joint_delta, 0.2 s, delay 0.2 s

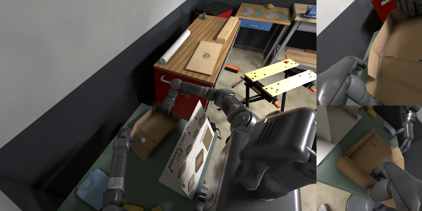R joints 28 59 -25 74 97 -82 -85, 415 -425 828, -1 -2 -100, 17 99 -3, 4, tips 16 39 124, 20 59 125, 4 58 125, -12 57 121, -27 58 108. L joints 66 6 -84 65 60 -39 10, 547 -125 843, 7 -10 -99, -59 80 -12, 96, tips 15 12 123, 21 -103 125, 4 -106 125, -12 -107 122, -28 -105 102. Torso joints 326. Base. Camera 167 184 1689, 31 -57 -76, -89 -46 -2

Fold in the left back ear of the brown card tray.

R499499499497498501498496t501517494i499488495m500494498r500499500l500500500 L493514485568438483582500t500500500i500495498m500500500r500500500l501500500 B500500500
